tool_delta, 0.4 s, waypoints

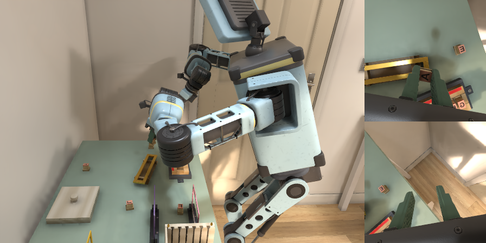R -3 482 1202, -48 85 22, 42 0 91, 38. L -104 538 977, -29 94 16, 49 1 87, 19. Base. Camera 651, 2 42 91, 100 -4 0

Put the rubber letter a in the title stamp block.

R500500500 L451541485478500562490 B500500500
